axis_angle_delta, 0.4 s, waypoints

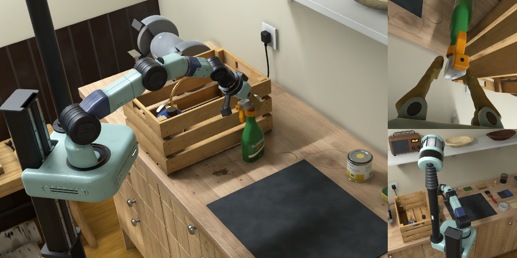R 405 411 205, 28 53 -80, -89 47 0, 38. Camera 782 -1203 1254, -27 78 -56, 96 26 -11

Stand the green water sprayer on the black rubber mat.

position: 0.0 0.0 0.0; rotation: 0.57 -0.71 -0.42 0.1; gripper: 0.0
